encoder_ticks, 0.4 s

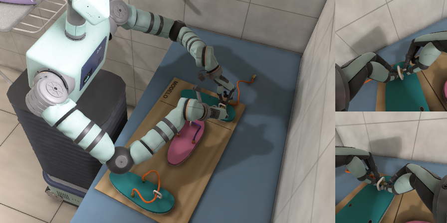R joints 67 23 -45 89 49 -62 102, 615 91 849, 3 72 -69, 100 -4 0, 0, tips 12 32 104, 14 43 105, 5 37 61. L joints 59 46 -34 105 64 -88 95, 616 129 854, 10 -35 -93, -99 -14 -5, 0, tips 14 -32 105, 13 -47 106, 5 -37 56. Torso joints 153. Base. Camera 683 -774 1874, -20 60 -78, 94 35 3
2809,2313,1533,3056,2607,1343,3205,0,12,32,104,14,43,105,5,37,61,2716,2572,1660,3248,2774,1048,3125,0,14,-32,105,13,-47,106,5,-37,56,153,0,0,2048

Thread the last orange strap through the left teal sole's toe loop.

2809,2313,1533,3057,2607,1343,3205,11,13,22,104,13,55,105,5,37,62,2716,2572,1659,3248,2774,1048,3125,0,14,-43,101,16,-31,101,5,-37,55,153,0,0,2048
